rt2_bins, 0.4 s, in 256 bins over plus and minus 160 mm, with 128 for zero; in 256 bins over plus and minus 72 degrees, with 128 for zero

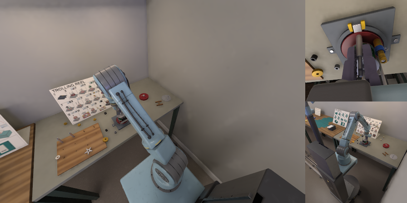R 597 30 875, 0 1 -100, 1 -100 -1, 10. Base. Camera 5 135 1512, 57 -44 -70, -61 -79 0

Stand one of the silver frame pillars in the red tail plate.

0 128 128 128 128 128 128 165 128 128 128
